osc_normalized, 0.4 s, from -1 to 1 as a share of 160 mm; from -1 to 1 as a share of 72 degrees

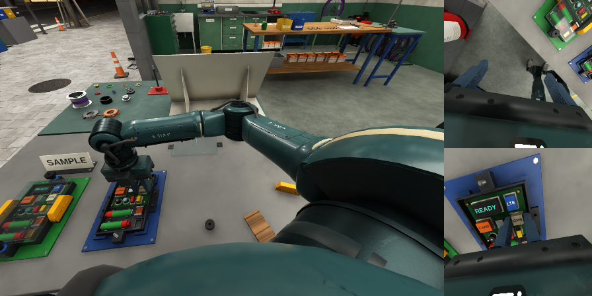R 465 -17 39, 0 -1 -100, -51 -86 1, 24. L 421 416 238, 0 0 -100, 0 -100 0, 110. Base. Head -37 44. Camera 95 -49 479, 58 -43 -69, -60 -80 0

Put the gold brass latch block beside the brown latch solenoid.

[-0.052, -0.222, 0.250, 0.000, 0.000, -0.028, 0.57, 0.000, 0.000, 0.000, 0.000, 0.000, 0.000, -1.00, 0.000, 0.000, 0.000, 0.000, 0.000]
